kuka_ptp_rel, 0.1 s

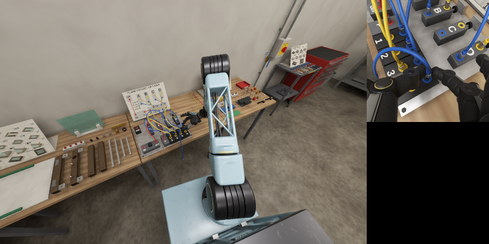R joints 13 55 -10 106 78 55 -69, 712 -41 963, 26 66 -70, 94 -34 3, 6, tips 0 -15 175, 30 94 176, 0 15 177, -30 94 176. Torso joints 686. Base. Head -17 49. Camera 15 180 1834, 63 -20 -75, -30 -96 0

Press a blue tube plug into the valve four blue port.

PTP_REL {A1 0.15, A2 0.49, A3 0.15, A4 -0.24, A5 0.16, A6 -0.12, A7 -0.31}
GRIP(0.0)
